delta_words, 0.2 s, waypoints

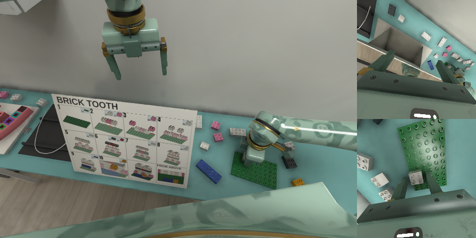R 262 591 214, 11 99 -4, -33 0 -94, 48. L -98 297 338, 0 100 0, 99 0 15, 110. Base. Head -9 57. Camera 622, 0 84 54, 100 0 0

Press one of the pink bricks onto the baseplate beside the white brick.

R left 9 up 29 away 8 cw 5 tipleft 1 L right 0 B500500500
